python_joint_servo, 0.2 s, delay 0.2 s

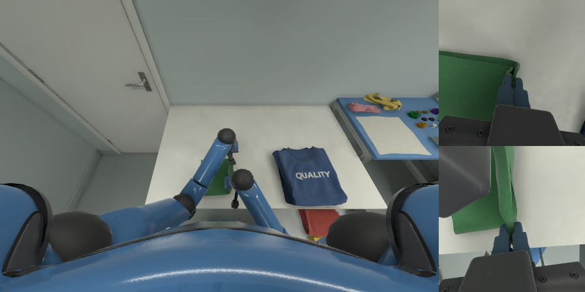R joints -35 -15 133 -5 -104 30, 332 -65 926, 25 7 -97, 5 -100 -5, 9. L joints -33 18 95 -1 -99 34, 509 -57 924, 22 -12 -97, 1 -99 12, 5. Torso joints 720. Base. Head 0 57. Camera 100 0 1632, 54 0 -84, 0 -100 0
right.servo_j([-0.608, -0.263, 2.329, -0.092, -1.818, 0.529])
right.gripper.move(0.009)
left.servo_j([-0.575, 0.312, 1.661, -0.021, -1.726, 0.593])
left.gripper.move(0.005)
torso.move(0.720)
base.move(0.000, 0.000, 0.000)
head.move(0.000, 0.999)

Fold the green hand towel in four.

right.servo_j([-0.623, -0.255, 2.324, -0.100, -1.825, 0.544])
right.gripper.move(0.005)
left.servo_j([-0.566, 0.305, 1.670, -0.012, -1.726, 0.586])
left.gripper.move(0.002)
head.move(0.003, 1.000)
